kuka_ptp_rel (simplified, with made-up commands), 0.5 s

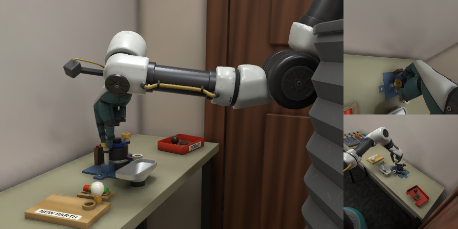R joints 16 7 81 -26 -79 63, 491 -374 82, 0 -1 -100, 45 -89 1, 11, tips 15 28 124, 15 64 126, 6 45 63, -10 43 55, -22 42 51. Torso joints 452. Base. Camera 349 397 284, -1 -98 -18, -100 1 0

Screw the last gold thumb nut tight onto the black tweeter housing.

PTP_REL {A1 -5.53, A2 5.66, A3 7.93, A4 15.87, A5 9.41, A6 -23.48}
GRIP(16.6)
SET_thumb({thumb_x -0.3, thumb_y -3.8, thumb_z 0.0})
SET_index({index_x 0.1, index_y 3.4, index_z 0.1})
SET_middle({middle_x 0.0, middle_y -1.0, middle_z 6.4})
SET_ring({ring_x 0.2, ring_y -1.0, ring_z 4.0})
SET_little({little_x -0.6, little_y -0.1, little_z 3.5})
